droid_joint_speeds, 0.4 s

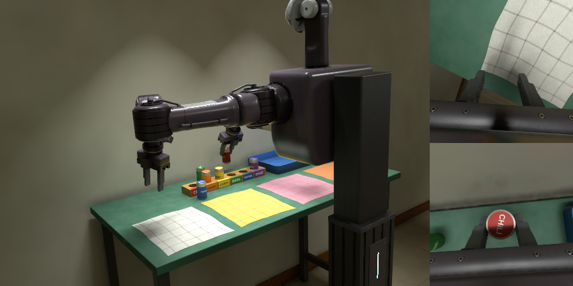R joints 48 4 -19 57 -27 -71 43, 745 -126 927, 50 -1 -87, -1 -100 0, 39. L joints 83 85 -81 113 -82 -5 47, 429 404 973, 17 0 -99, -93 -33 -16, 52. Torso joints 752. Base. Camera -772 928 1412, 81 -53 -23, -56 -83 -6

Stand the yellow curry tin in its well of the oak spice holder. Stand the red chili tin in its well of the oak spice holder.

[-0.02, -0.14, 0.11, 0.29, -0.13, -0.33, 0.02, 0.70, 0.00, 0.00, 0.00, 0.00, 0.00, 0.00, 0.00, 0.53, 0.000, 0.000, 0.000, 0.000]
